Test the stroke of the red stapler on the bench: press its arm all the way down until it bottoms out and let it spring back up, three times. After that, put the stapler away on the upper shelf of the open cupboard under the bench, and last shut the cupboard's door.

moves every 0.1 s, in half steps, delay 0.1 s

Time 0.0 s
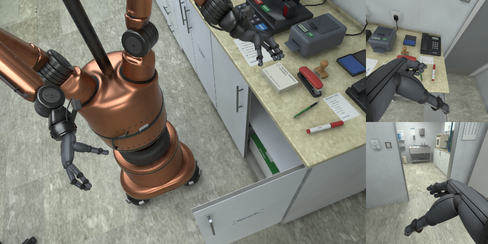C555 R419651324573564476473494404081t513490603i518589604m503590605r489590602e340586401 L541646401534557425428464441080t513510603i518411604m503411605r489410602e454582469

hold
R500502500 L500502500
R500512500e500512500 L500512500e500512500
R500524500e500526500 L500524500e500526500
R500536500e498538502 L500536500e498538500
R500542500e500542500 L500542500e500542500
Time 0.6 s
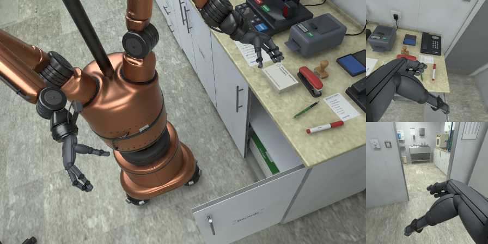C555 R419654324573564476473494404081t513490603i518589604m503590605r489590602e340588401 L541649401534557425428464441080t513510603i518411604m503411605r489410602e454585469

R498552500e501544496 L500552500e504544499
R498552500e501544496 L500552500e504542499
R500546500e502542498 L500546500e500542500
R500540500e500542500 L498540500e498542500
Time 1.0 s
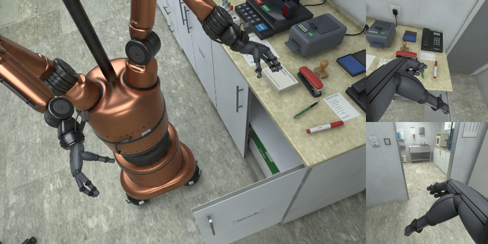C555 R419665324573564476473494404081t513490603i518589604m503590605r489590602e340598400 L541659401534557425428464441080t513510603i518411604m503411605r489410602e455594469

R500540502e500542500 L498540500e498542500
R500542502e500542500 L500542500e500542500
R500542500e500542500 L500542500e500542500
R500542500e500542500 L500542500e500542500
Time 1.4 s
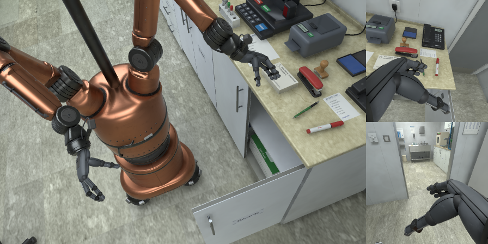C555 R419674324573564476473494404081t513490603i518589604m503590605r489590602e340607400 L541669401534557425428464441080t513510603i518411604m503411605r489410602e455603469

R500540500e500542500 L498540500e500542500
R500540500e500542500 L500540500e500542500
R500542500e500542500 L500540502e500542500
R500542500e500542500 L500540500e500542500
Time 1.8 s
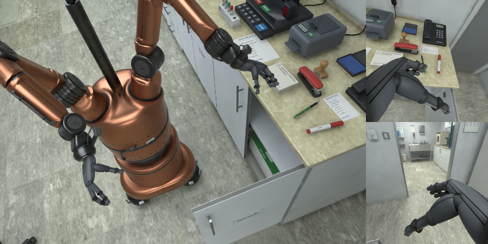C555 R419684324573564476473494404081t513490603i518589604m503590605r489590602e340618400 L541679401534557425428464441080t513510603i518411604m503411605r489410602e455615469

R498540500e498542500 L498540500e500542500
R498538500e498540502 L500540500e500542500
R500534500e499540504 L500536500e498540500
R500526500e497538507 L500528500e494540503
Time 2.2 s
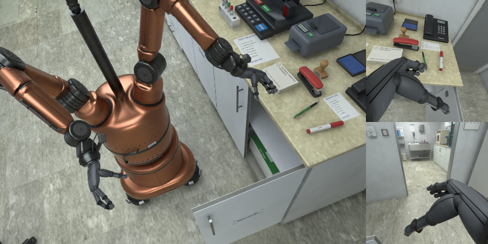C555 R419692324573564476473494404081t513490603i518589604m503590605r489590602e340625400 L541687401534557425428464441080t513510603i518411604m503411605r489410602e455622469

R500516500e497526507 L500516500e496526503
hold
hold
L500500502
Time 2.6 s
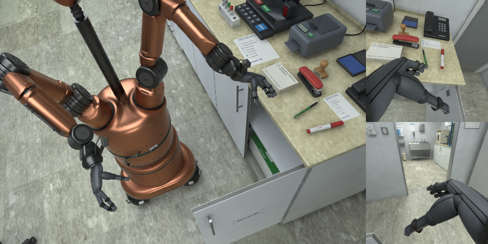C555 R419696324573564476473494404081t513490603i518589604m503590605r489590602e340631401 L541691401534557425428464441080t513510603i518411604m503411605r489410602e454627469

hold
hold
L509504523504498497500t500491501i500509501m500509500r500510500
L519508547507496495500t500489501i500512501m500512500r500512500
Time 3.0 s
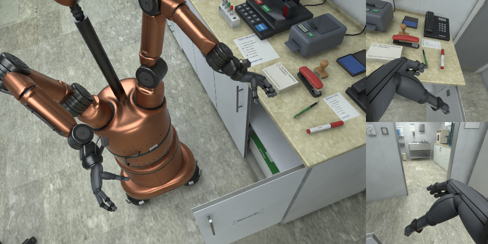C555 R419696324573564476473494404081t513490603i518589604m503590605r489590602e340630401 L541691402534557425428465441080t513510603i518412604m503411605r489410602e454627469

L526510560509494494500t500486500i500513500m500512500r500512500
L530512561509496494500t500488500i500511500m500512500r500512500
L537514562511498492500t500488500i500512500m500512500r500512500
L540512559511500492500t500487500i500512500m500512500r500512500
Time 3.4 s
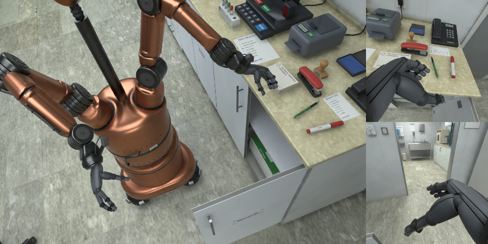C555 R419696324573564476473494404081t513490603i518589604m503590605r489590602e340630401 L547693415539560430428472436053t513493604i518429605m503427605r490428602e453627470

L544512557509502492500t500496500i500501500m500501500r500505500
L548510556509504492500t501485498i500507499m500503499r500505500
L551512551509506494500t500497500i500504500m500505500r500504500
L554512549509508494500t500499500m500505500r500503500
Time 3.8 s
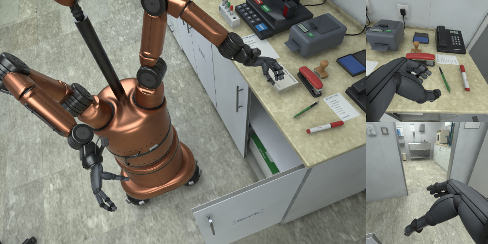C555 R419696324573564476473494404081t513490603i518589604m503590605r489590602e340630401 L557696427541563434426481436031t513480604i518438605m503435605r490437602e456628470

L558510546509512492500t500499500i500501500m500501500
L561508543509514492500t500501500m500501500
L565508538507514493500
L566508534507516493500i500499500
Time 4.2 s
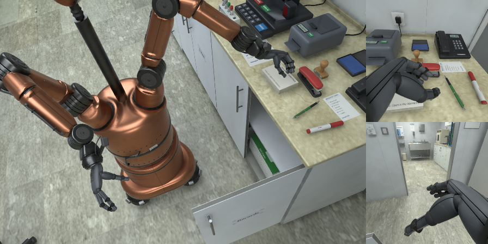C555 R419696324573564476473494404081t513490603i518589604m503590605r489590602e340630401 L571699438537565434418490443029t513481604i518440605m503438605r490439602e467632469

L567508532507518495500m500501500
L569506529507522495500
L570506525507522495500
L570506523505522495500
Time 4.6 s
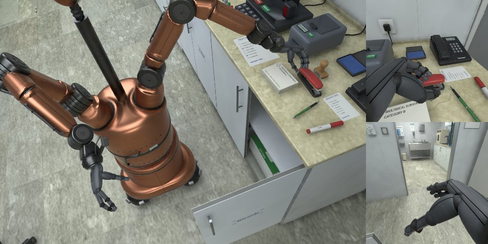C555 R419696324573564476473494404081t513490603i518589604m503590605r489590602e340630401 L586701444530568432410496456029t513482604i518439605m503439605r490439602e479639468

L563504518505520495500
L554504514505518495500
L543504510504514497500
L534504508502512498500
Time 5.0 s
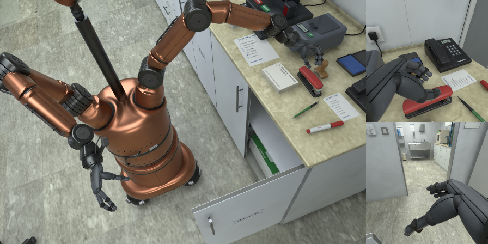C555 R419696324573564476473494404081t513490603i518589604m503590605r489590602e340630401 L597702447522570431405499469029t513482604i518439605m503439605r490439602e490649468

L519500504
hold
L498498500500500500500
hold
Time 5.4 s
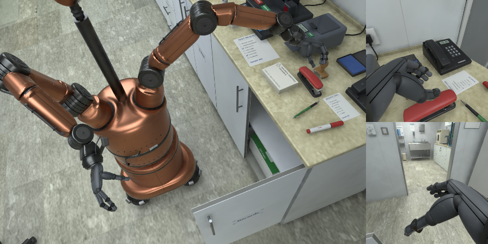C555 R419696324573564476473494404081t513490603i518589604m503590605r489590602e340630401 L600702448520569431404500472029t513482604i518439605m503439605r490439602e493651468

hold
L497504484
L494508469
L492512459500502500500
L492512457
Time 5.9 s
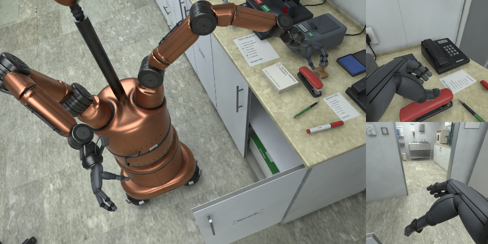C555 R419696324573564476473494404081t513490603i518589604m503590605r489590602e340630401 L599704445520570431404500472029t513482604i518439605m503439605r490439602e492651467

L489514455500502500500
L489514455
L491520463500502500500
L494526471
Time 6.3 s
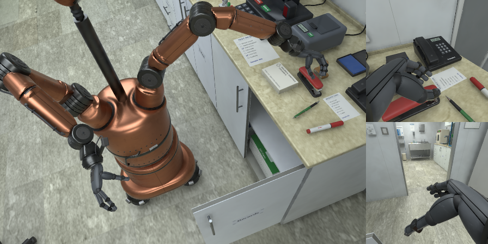C555 R419696324573564476473494404081t513490603i518589604m503590605r489590602e340630401 L597707435519570431404500473029t513482604i518439605m503439605r490439602e492650465

L497532482
L498532492
L500528500e509512515
L498526502
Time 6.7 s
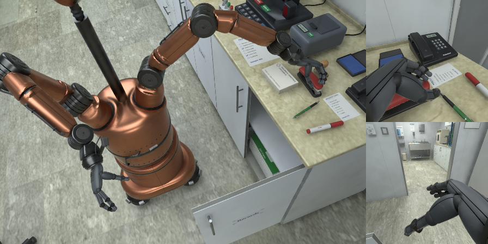C555 R419696324573564476473494404081t513490603i518589604m503590605r489590602e340630401 L596713431518570431403500474029t513482604i518439605m503439605r490439602e493652465

R500500502 L498524502
L500520502
L500512502
L500512502500500502500
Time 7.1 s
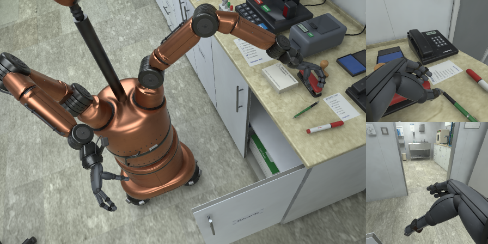C555 R419696324573564476473494404081t513490603i518589604m503590605r489590602e340630401 L596716431519569431403501474029t513482604i518439605m503439605r491439602e495654467

hold
hold
L498492502r498500501
L498474502
L500462502r497501500
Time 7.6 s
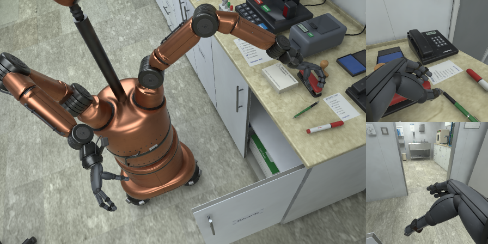C555 R419696324573564476473494404081t513490603i518589604m503590605r489590602e340630401 L596715431519570431403500475029t513482604i518439605m503439605r490439602e494652466

L500466500
L500480498
L500494500r501499500
L500512500
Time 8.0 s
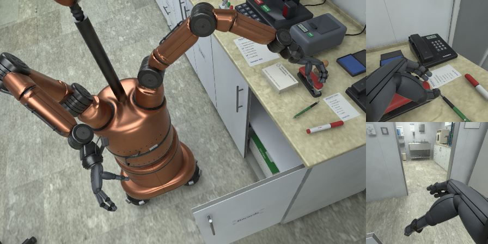C555 R419696324573564476473494404081t513490603i518589604m503590605r489590602e340630401 L596710431518570431403500474029t513482604i518439605m503439605r488440602e492651465

L500526500
L500532500
L500530502
L498526502
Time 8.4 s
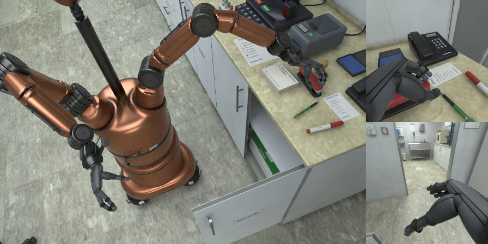C555 R419696324573564476473494404081t513490603i518589604m503590605r489590602e340630401 L596714431518570431403500474029t513482604i518439605m503439605r490439602e494653466

L498520502
hold
L500508502
L500492502r498501500
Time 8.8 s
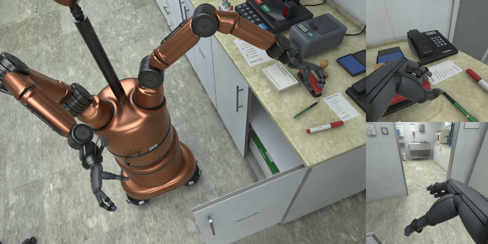C555 R419696324573564476473494404081t513490603i518589604m503590605r489590602e340630401 L596716431519569431403501475029t513482604i518439605m503439605r491438602e495654467

L500474502500500502500
L500464502
L498466500
L500480498r499500501
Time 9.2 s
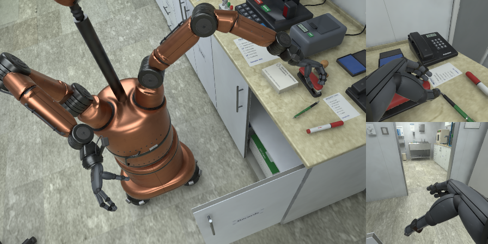C555 R419696324573564476473494404081t513490603i518589604m503590605r489590602e340630401 L596711431518570431403500475029t513482604i518439605m503439605r489439602e493651465

L500494502r500500501
L500512500r501500500
L500526500
L500532500
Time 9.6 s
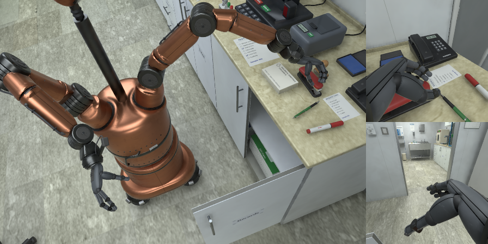C555 R419696324573564476473494404081t513490603i518589604m503590605r489590602e340630401 L596712431518570431403500475029t513482604i518439605m503439605r489439602e493652466

L500530502
L500526502
L498520502r499499500
hold
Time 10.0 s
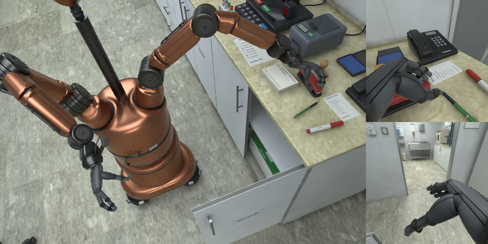C555 R419696324573564476473494404081t513490603i518589604m503590605r489590602e340630401 L596716430518570431403500475029t513482604i518439605m503439605r491439602e495654467

L500508502
L501492504
L501474504t500507500i500494500m500493500r497493501
L499462506i500493500r497491501
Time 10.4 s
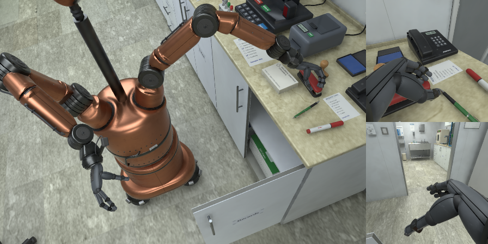C555 R419696324573564476473494404081t513490603i518589604m503590605r489590602e340630401 L596716431518570431403500475029t513482604i518439605m503439605r491439602e494653467

L500462510t500506500r498490501
L501472524r499493500
L501484538r501500500
L501494547r501503500
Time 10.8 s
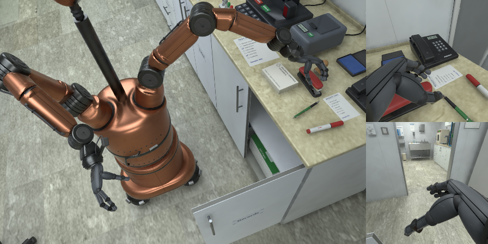C555 R419696324573564476473494404081t513490603i518589604m503590605r489590602e340630401 L596709433518570431403500475043t513488604i518433605m503433605r488429603e492651466

L502500544r501503500
L502502542
L501504538
L500502533
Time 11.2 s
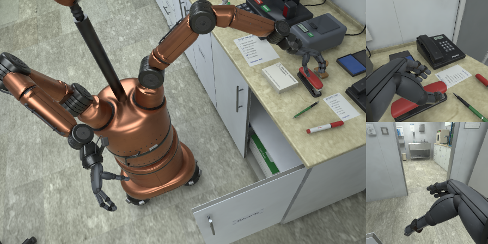C555 R419696324573564476473494404081t513490603i518589604m503590605r489590602e340630401 L596709443518570431403500475044t513489604i518432605m503432605r489431603e492651469

L501502524
L500500512
hold
hold
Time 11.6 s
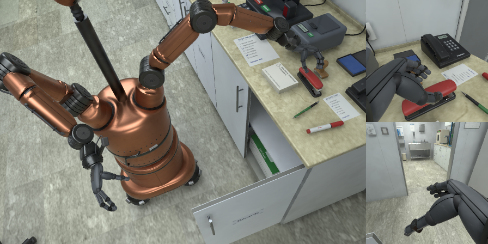C555 R419696324573564476473494404081t513490603i518589604m503590605r489590602e340630401 L597709448518570431403500475044t513489604i518432605m503432605r489431603e492652471

L500516500
L500532500
L500540502
L500538502t500499500r500503500
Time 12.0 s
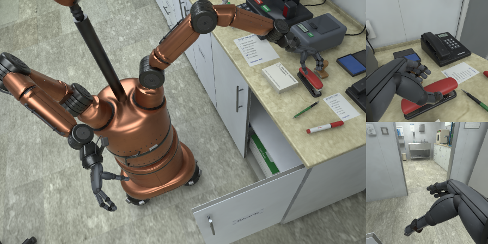C555 R419696324573564476473494404081t513490603i518589604m503590605r489590602e340630401 L597713448518570431403500475044t513489604i518432605m503432605r489431603e494653472

L500532500t500494500i500503500m500502500
L500524500t500499500i500501500m499500500
L498514500t500494500i500504500m500502500
Lt500501500i500501500m500501500
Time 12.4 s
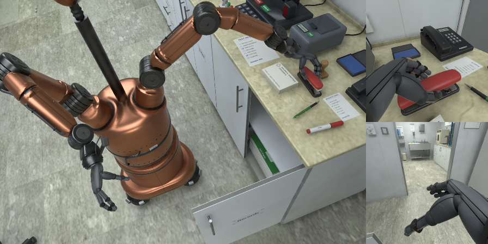C555 R419696324573564476473494404081t513490603i518589604m503590605r489590602e340630401 L597720448518570431403500475039t513486604i518434605m503433605r489434603e495655473

hold
Lt500496500i500505500m500505500r500506500
Lt500496500i500505500
Lt500496500i500505500m500505500r500506499
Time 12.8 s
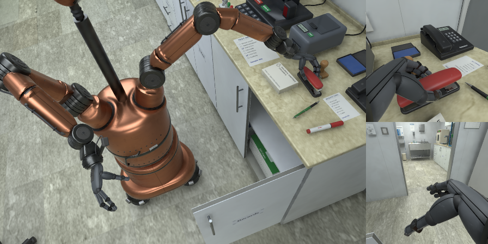C555 R419696324573564476473494404081t513490603i518589604m503590605r489590602e340630401 L597720448518570431403500475034t513484604i518437605m503437605r489437603e495656473

Lt500501500i500501500m501500500r500505499
Lt500494499i500503499m500501499
L500500500t501488498i500506499m500503499
Lt501484496i500509498m500504499
Lt501485497m500504499
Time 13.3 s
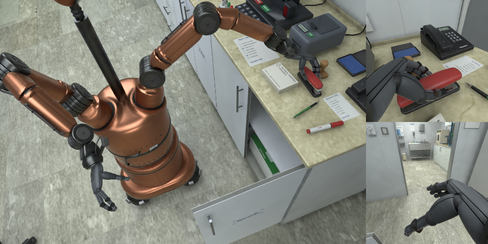C555 R419696324573564476473494404081t513490603i518589604m503590605r489590602e340630401 L597720448518570431403500475031t513482604i518438605m503438605r489443602e495656473

L500496500t501485497i499510498m500505499r500501500
L500486500
L500472500
L498456500r501502500
L494448499
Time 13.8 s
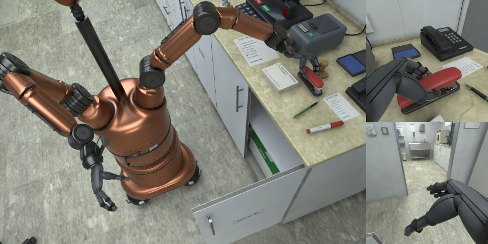C555 R419696324573564476473494404081t513490603i518589604m503590605r489590602e340630401 L597717448518570431403500475031t512482604i517439605m503438605r489443602e494654472

L489444496
L483444495
L480450494
L480460494
